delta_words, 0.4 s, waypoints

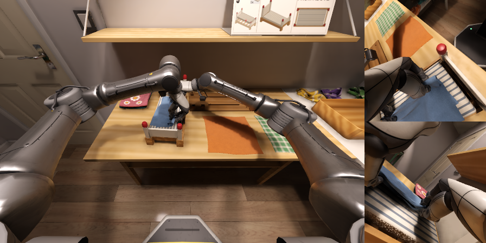R -56 407 582, -45 87 21, -88 -47 7, 0, tips 16 38 135, 26 52 135, 7 52 136, -11 51 132. L -46 408 426, -47 88 7, -88 -47 6, 0, tips 18 -45 133, 25 -59 135, 6 -57 135, -11 -54 132. Base. Head 0 45. Camera 1277, 0 71 70, 100 0 0

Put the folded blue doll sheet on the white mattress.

R right 1 near 2 tipleft 1 open 1t502517494i497492497m499495497r500500500 L right 8 near 2 tipleft 1t501490496i498507497m500503498r500500500 B500500500 E502500
